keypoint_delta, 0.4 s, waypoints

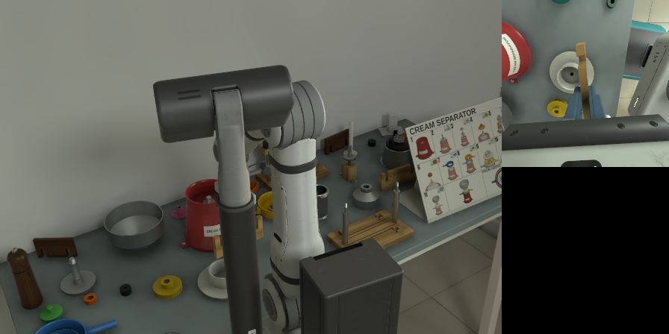R -84 874 1152, -1 100 0, 58 0 -82, 10. Base. Camera 1065, -3 52 85, 100 6 0

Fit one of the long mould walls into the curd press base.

R637468554508500493496500508 B500500500
